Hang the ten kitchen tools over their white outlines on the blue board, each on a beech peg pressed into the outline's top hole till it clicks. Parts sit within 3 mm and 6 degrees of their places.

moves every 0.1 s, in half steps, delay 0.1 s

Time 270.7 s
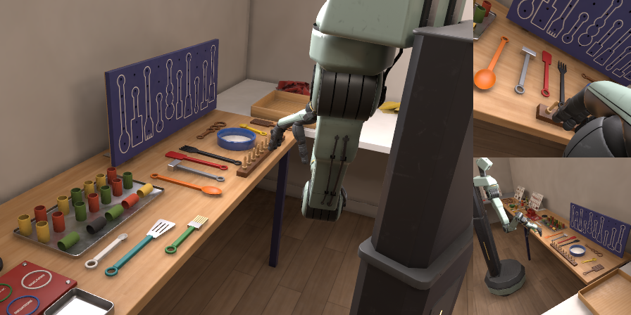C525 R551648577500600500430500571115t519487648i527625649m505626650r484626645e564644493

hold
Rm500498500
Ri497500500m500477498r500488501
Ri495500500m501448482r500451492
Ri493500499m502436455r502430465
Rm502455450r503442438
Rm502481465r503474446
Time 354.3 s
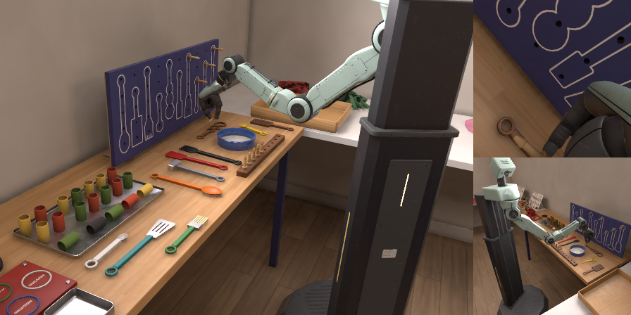C525 R491663706517597517404512526004t520539649i522570651m508554577r487551568e575631643

R615498554498456501500
R616502550498456501500
R619506545499458503500
R622510541500460506500
R624516535500460508500
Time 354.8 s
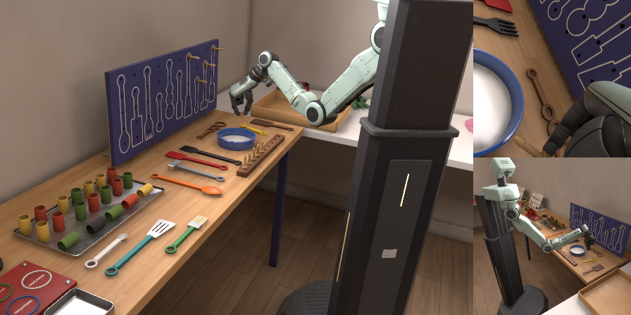C525 R523663718505597522401508486004t520539649i522570651m508554576r487552567e594637650

R625518530502462508500
R621524525503464510500
R615530520504466511500
R595536516503472510500
R573542511502480508500
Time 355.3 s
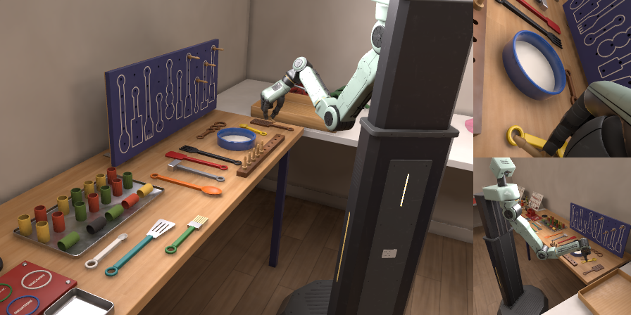C525 R553670724487596526411500455004t520539649i522570651m508554576r487552567e611642651

R542540506501488504500t501510497i501490497
R515536502t501507498i500493498
R502522499t501506498i500494498m500500501r500500501
R500508500500500500500t501506499i501495499m500499502r500499502
Rm500499503r500499503
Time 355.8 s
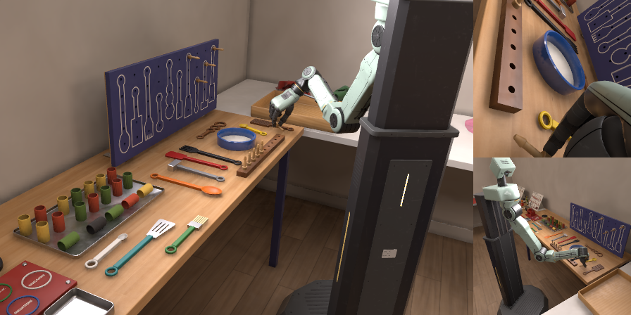C525 R558677725483595525413498450005t520539649i521570651m508554577r487551568e614643650

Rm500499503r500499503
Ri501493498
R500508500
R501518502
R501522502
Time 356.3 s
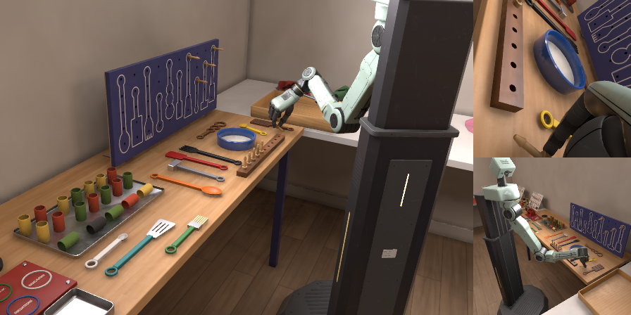C525 R558679725483595525413498450004t520539649i521570651m508553580r487551571e614643650

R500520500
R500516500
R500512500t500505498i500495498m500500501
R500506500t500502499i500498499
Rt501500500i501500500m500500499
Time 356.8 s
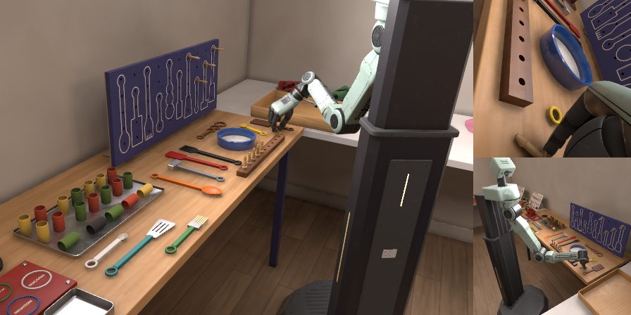C525 R558683725483595525413498450004t520539649i521571651m508553581r487551571e615644649

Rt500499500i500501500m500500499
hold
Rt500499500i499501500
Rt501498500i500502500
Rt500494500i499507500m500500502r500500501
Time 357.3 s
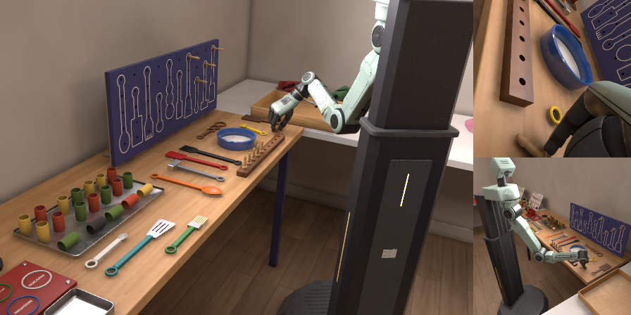C525 R558683725483595525413498450007t520536649i521572651m508553580r487551571e615644649

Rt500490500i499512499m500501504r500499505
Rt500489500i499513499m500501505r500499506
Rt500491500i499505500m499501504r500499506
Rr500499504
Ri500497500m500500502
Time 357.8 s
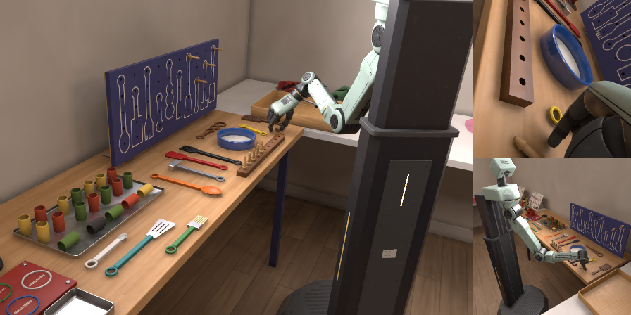C525 R558683725483595525413498450026t520524649i520584650m508554585r487549579e615644649

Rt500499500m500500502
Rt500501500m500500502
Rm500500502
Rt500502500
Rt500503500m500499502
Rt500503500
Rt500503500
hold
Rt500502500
